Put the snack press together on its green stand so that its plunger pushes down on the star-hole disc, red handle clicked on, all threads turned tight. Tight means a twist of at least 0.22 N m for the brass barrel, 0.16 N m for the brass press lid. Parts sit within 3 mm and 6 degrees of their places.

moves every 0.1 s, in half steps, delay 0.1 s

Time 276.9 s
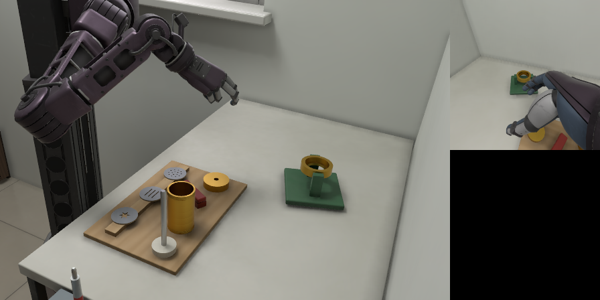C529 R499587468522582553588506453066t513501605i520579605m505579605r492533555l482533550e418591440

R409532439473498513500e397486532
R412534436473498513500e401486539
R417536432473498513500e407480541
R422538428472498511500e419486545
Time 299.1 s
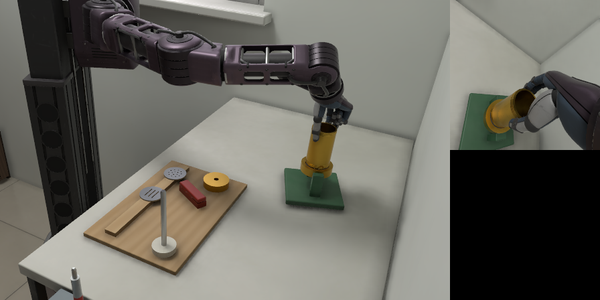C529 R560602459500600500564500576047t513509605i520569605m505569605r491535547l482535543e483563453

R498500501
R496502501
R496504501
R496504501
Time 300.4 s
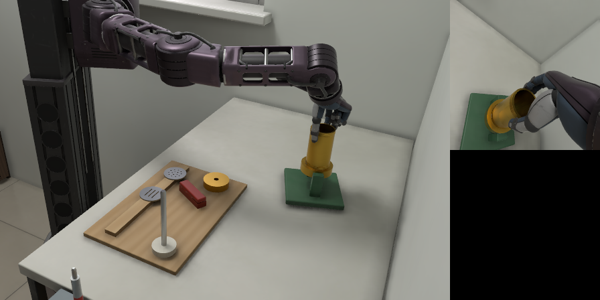C529 R559602459500600500564500576047t513509605i520569605m505569605r492536547l482535543e482563453

hold
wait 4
R496498501
hold
hold
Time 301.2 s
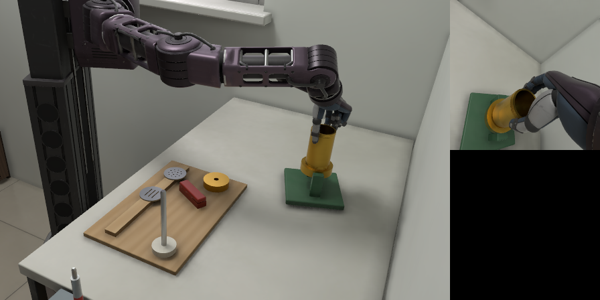C529 R559603459500600500565500576047t512509605i520569605m505569605r492536547l482535543e482564452

R496498501500544500500
R497498503498588501500
R495498504499612498500
R497498503499616498500
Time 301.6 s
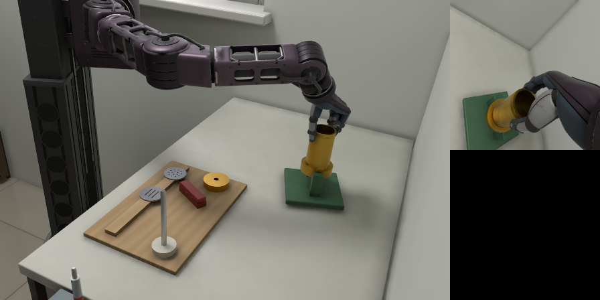C529 R559603459499600499587501549047t511510604i520569605m505570605r492536547l482535543e476563448

R497498503501616497500t503515498
R497498503499618498500e506484504
R497498503500620500500
R498498505500622500500t504514498i498491499e551476536
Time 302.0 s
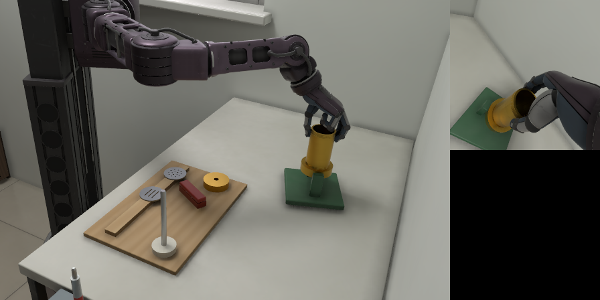C529 R559603459500600500597500474047t512510604i521570605m505570605r492536547l482535543e471561445

R498500505500616500500e562458548
R498500507498604501500e566426562
R498498505498594501500e564412574
R499496503498566501500e546432561
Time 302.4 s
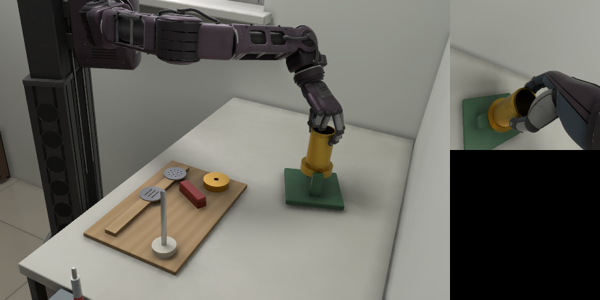C529 R560603459500600501554501416047t513511604i520570605m505571605r492536547l482535543e481553453

R498496501
R496496501498508501500
hold
hold
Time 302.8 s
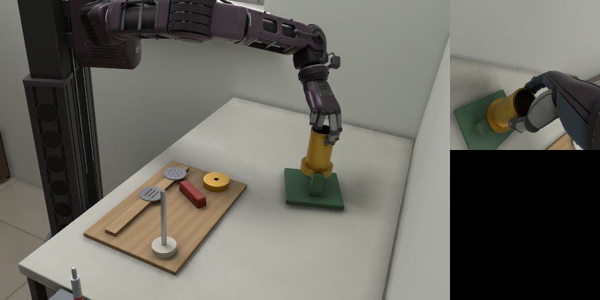C529 R559603459500600500535500406047t515510604i520570605m505570605r492536547l482535543e487545460

R500498504500498500500t500509499i500494500m500494499
R500498504500494500500t500501500i500499500m500499500e498492501
R497498503500490500500t500498500i500502500m500502500
R497498503500480500500t500496500i500504500m500504500
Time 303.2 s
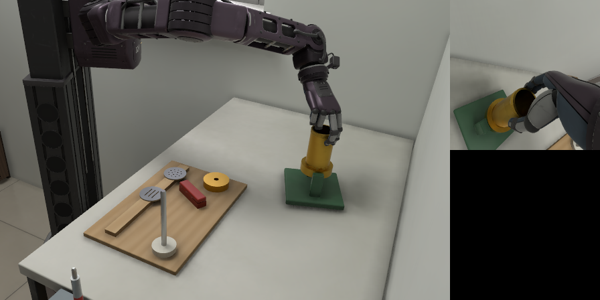C529 R560603459500600500537500407049t515509604i520571605m505571605r492536547l482535543e487544460

R499498503500446500500t500492500i500506500m500506500r500499501l500500501
R499498503500408500500t499493500i500506500m500506500l501498502
R496498501500386500500t498496500i500502500m500503500r500498505l500499504e430532431
R494498500500382500500m501500500r500499504l500499503
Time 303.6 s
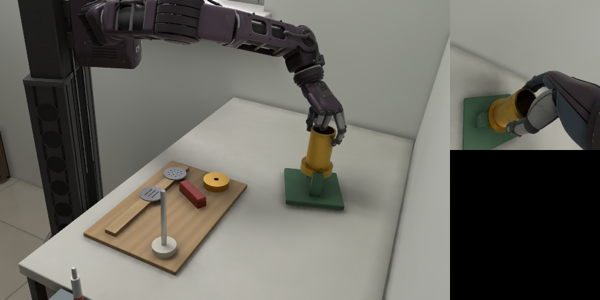C529 R560603459500600500572500431063t514502604i520578605m505577605r492535548l482534544e481544455

R496498500500386500500m500499500
R498498501502390499500m500499500r500500502l500500501
R499498498502396499500l500500501
R499498498501400497500r500500502l500500501
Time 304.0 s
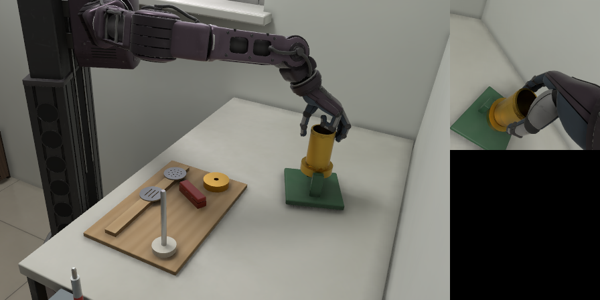C529 R559603459499600500600501499063t513502604i520577605m505577605r492534552l482533547e471551446

R499498498499398498500l500500501
R500500500500392500500r500500502l501500501
R500498504500398500500l501500501
R500498506501434497500r500500502l500500501
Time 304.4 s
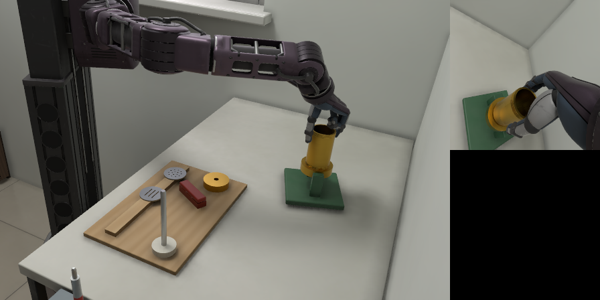C529 R559603458499600500578501562063t513502604i520577605m505577605r492534554l482533548e475556448

Rl500500501
Rl500500501
hold
Rt500503500i500497500m500498500
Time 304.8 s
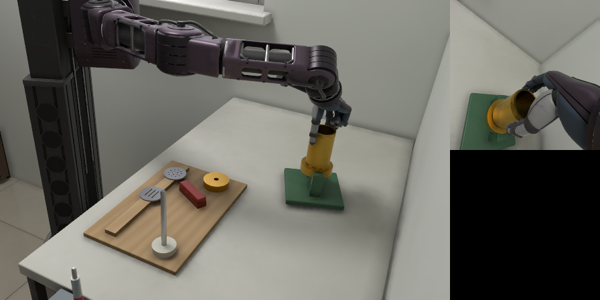C529 R559603459500600500564500576063t513502604i520577605m505577605r492534556l482533550e482559452

Rt500506500i500495500m500495500
Ri500495500m500495500
R496498501500502500500t500506500i500495500m500495500
R496498501500504500500t500505500i500495500m500495500
R498498501500506500500t500505500i500495500m500495500
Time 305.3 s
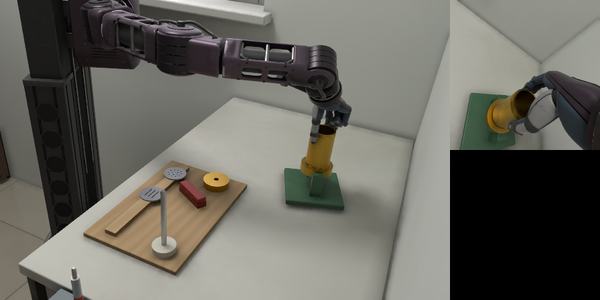C529 R559603459500600500565500576052t513507604i520571605m505572605r492534556l482533550e481559452

R498500501500508500500t500503500i500498500m500498500
R497500499498536501500t501510500i500496500m500496500r500500498l500500499
R496500500498572501500t501516499i499494500m500494499l501500498
R496498500500596500500i499493500m500493499r500500497e441474461
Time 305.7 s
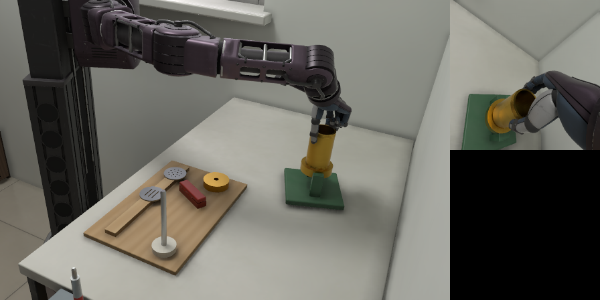C529 R559603459499600500572501569049t512509604i520570605m505570605r492534555l482533550e479558450

R496498501501602497500t501515498i499490499m500491498l501500498
R497500503499602498500m500490498r500500498l500500498
R497500503499604498500r500500498
R497500503500606500500t502514498r500500498l500500498
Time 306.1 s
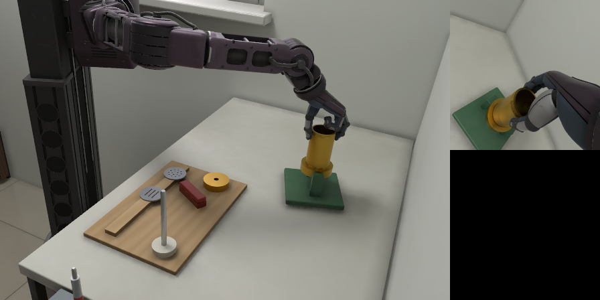C529 R559603459499600500599501512047t512511605i520571605m505571605r492534552l482533547e471553445

R497498503500612500500
R497498503498620501500r500500498l500501498
R497500503498624501500e569472561
R497500503498626501500e581456584
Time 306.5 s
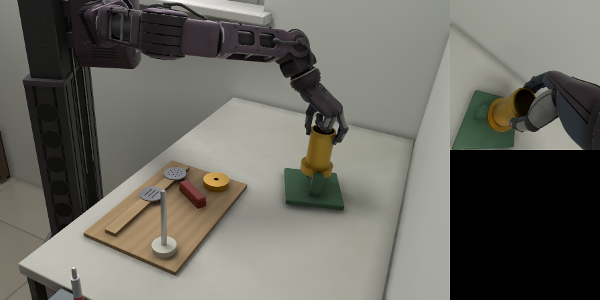C529 R559603459499600501581501442047t513511605i521571605m505571605r492534550l482533545e476550449

R497498503497598499500r500501498l500501499e565458577
R497496503496552500500
R494498502498516501500
hold
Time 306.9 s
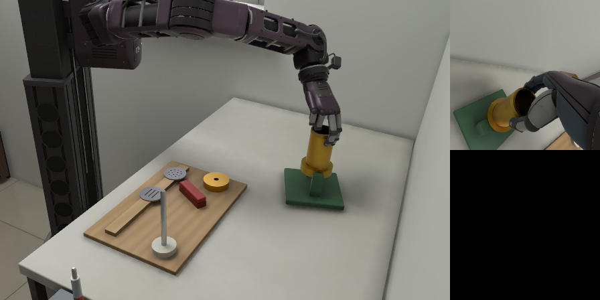C529 R560603459501600500531500405047t513511605i521571605m505571605r492535548l482535543e488543462

Ri498490499r499501499l500500499
R497498503t500510499i499493500m500494499r500501499
Rt500503500i500498500m500498500r501500500l500500501
Rt500499500i500501500m500501500r500499501l500500501
Rt500497500i500503500m500503500
